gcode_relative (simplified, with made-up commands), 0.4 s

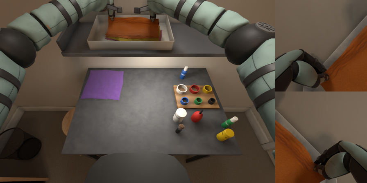R 721 -71 395, 30 -2 -95, 95 -6 30, 0, tips 13 37 103, 18 45 105, 4 46 104. L 734 120 395, 30 -2 -95, -95 6 -30, 0, tips 14 -36 103, 17 -46 105, 4 -47 105. Base. Head 0 52. Camera 101 0 691, 57 0 -82, 0 -100 0

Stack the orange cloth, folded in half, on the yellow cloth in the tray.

T1 G91 G1 X1.6 Y-0.3 Z-5.4 A0.5 B0.6 C0.0 S0.0
T2 G91 G1 X1.8 Y-0.4 Z-5.3 A0.0 B0.0 C0.0 S0.4
